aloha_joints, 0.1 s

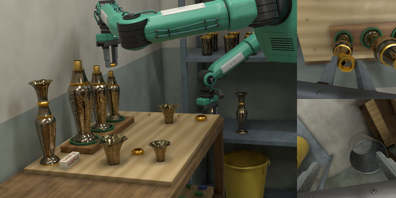R joints 64 26 -105 82 -112 62 -116, 561 -127 746, 0 0 -100, 0 100 0, 110. L joints 78 49 -71 84 81 -100 42, 664 359 1097, -1 1 -100, -15 99 1, 35. Torso joints 741. Base. Camera -692 1599 1394, 67 -71 -24, -74 -67 -6
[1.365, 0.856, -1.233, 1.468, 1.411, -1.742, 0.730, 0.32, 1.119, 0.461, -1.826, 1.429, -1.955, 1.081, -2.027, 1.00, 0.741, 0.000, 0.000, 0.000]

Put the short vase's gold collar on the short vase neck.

[1.362, 0.821, -1.237, 1.411, 1.390, -1.723, 0.705, 0.00, 1.119, 0.462, -1.826, 1.431, -1.957, 1.081, -2.025, 1.00, 0.741, 0.000, 0.000, 0.000]
